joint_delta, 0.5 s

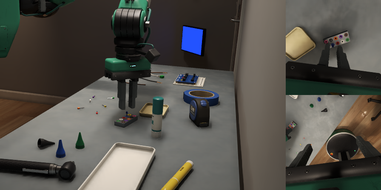R joints 102 7 -76 79 -81 108 -105, 575 60 1092, 0 0 -100, 0 -100 0, 110. L joints -54 137 32 103 112 -55 40, 579 331 847, 1 0 -100, 0 -100 0, 18. Torso joints 542. Camera 1312 -74 1121, -82 50 -28, 51 86 4

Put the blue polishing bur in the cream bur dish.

L479504495497488521506500
